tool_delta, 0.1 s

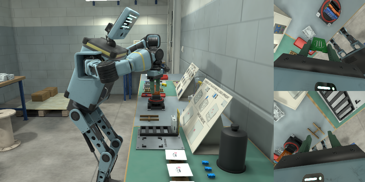R 102 302 1217, 0 100 0, -54 0 -84, 56. L 120 243 1616, 1 100 0, -93 1 -37, 53. Base. Camera 506, 0 24 97, 100 1 0

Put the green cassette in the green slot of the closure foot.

R500500500 L558516481499501520490 B500500500
